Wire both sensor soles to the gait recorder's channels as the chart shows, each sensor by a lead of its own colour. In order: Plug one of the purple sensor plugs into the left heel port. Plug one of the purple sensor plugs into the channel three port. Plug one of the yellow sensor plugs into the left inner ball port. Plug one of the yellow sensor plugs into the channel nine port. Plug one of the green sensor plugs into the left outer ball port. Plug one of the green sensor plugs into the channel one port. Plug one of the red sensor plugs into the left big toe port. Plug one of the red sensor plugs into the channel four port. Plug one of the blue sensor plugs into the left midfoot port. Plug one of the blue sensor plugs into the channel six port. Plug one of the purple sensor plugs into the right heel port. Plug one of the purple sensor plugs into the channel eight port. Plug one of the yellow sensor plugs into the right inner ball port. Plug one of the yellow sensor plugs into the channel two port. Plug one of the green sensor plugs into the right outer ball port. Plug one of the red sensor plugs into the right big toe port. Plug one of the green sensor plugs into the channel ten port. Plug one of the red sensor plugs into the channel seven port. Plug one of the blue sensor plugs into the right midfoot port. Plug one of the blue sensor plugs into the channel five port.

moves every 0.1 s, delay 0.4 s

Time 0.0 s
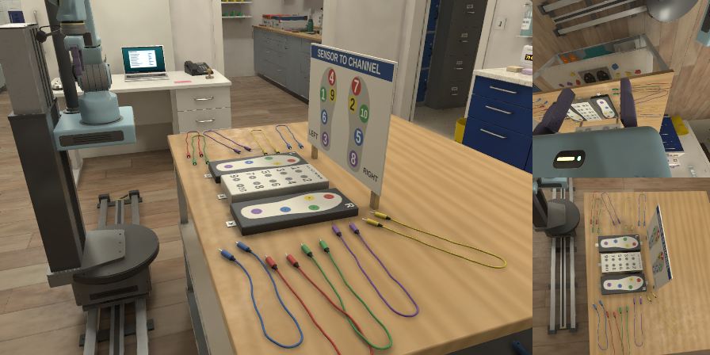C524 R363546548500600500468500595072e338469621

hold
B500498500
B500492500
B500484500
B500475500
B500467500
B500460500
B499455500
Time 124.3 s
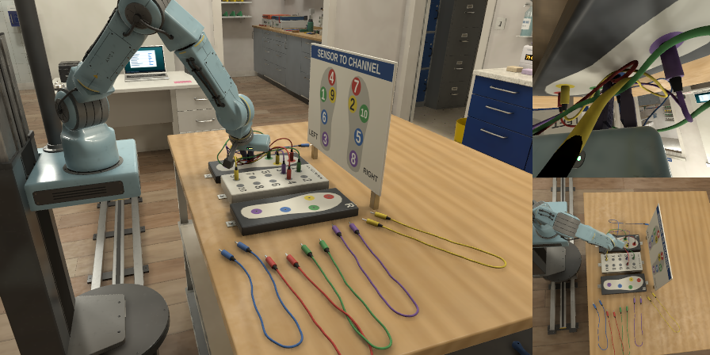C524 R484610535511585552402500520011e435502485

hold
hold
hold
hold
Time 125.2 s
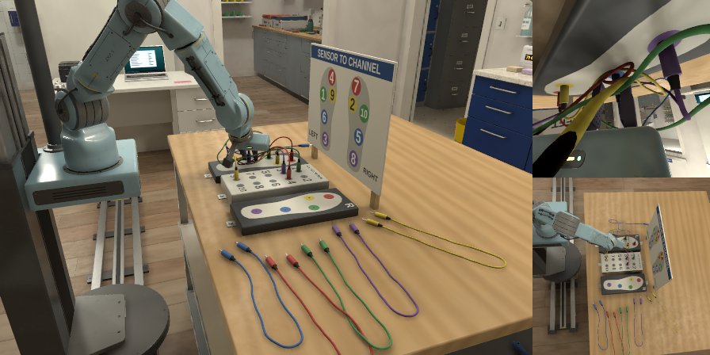C524 R483610535511585552402500520024e435501485

R501460500500505500500
R502468501499509501500
R502482501498514502500
R503492501497518502500
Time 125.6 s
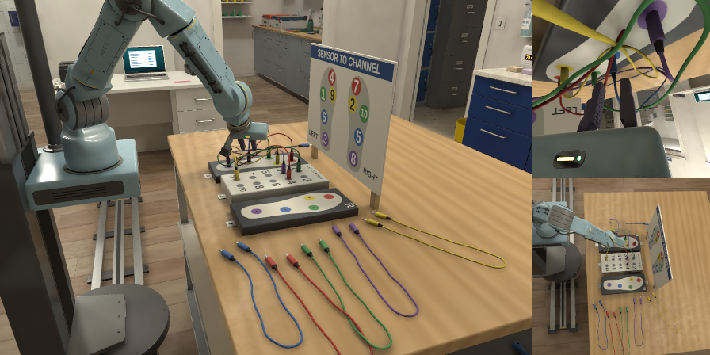C524 R482599535511585552402500520024e429494488

R503494501497519501500
R503494502497519501500
R504495502497519502500
R504495503497519502500
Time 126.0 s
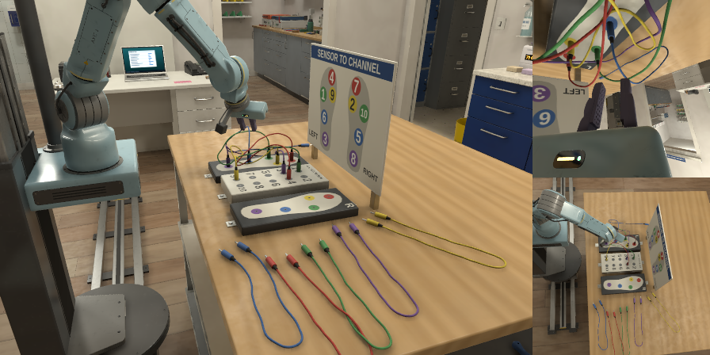C524 R483586535517586548406500533024e419484495

R504496503497519502500
R504496503497519503500
R504496504497519503500
R504497504497518503500
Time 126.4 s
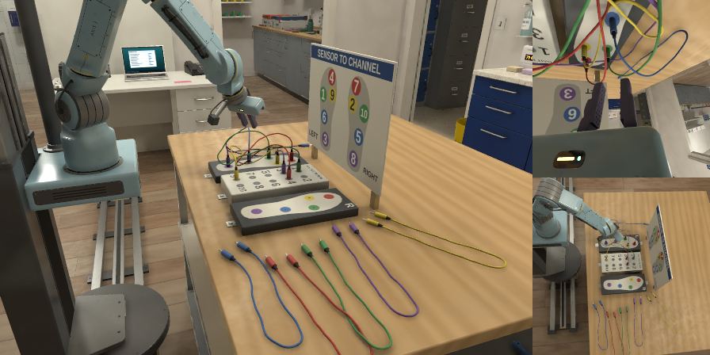C524 R484584535526588540417500556024e416479505

R504497505498519503500
R505498505498519503500
R504498505498519504500
R504498505498519504500
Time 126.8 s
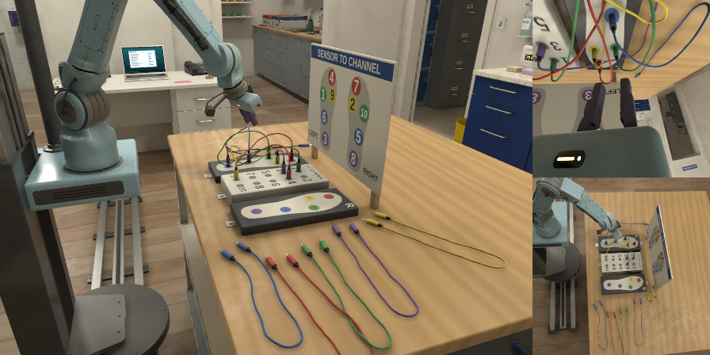C524 R486582537533591526439500580024e414476517

R505499505498519504500
R504499505499519504500
R504500506499519504500
R504500506499519504500
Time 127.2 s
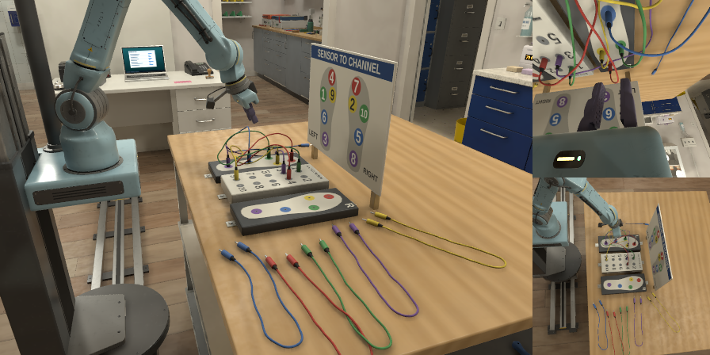C524 R488580539534593514464499593024e413475529

R504500506500519503500
R504500505500519504500
R504500506500519504500
R504501507501518504500
